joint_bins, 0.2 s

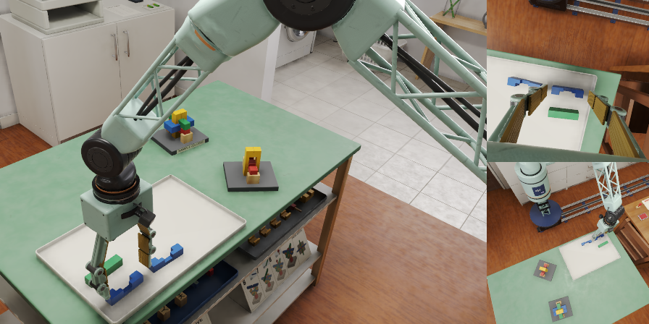R joints -23 53 90 0 36 20, 824 333 71, 0 0 -100, -6 100 0, 109. Torso joints 164. Camera 215 751 890, 49 -66 -57, -76 -64 9

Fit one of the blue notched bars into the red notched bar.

128 131 128 129 124 128 158 128
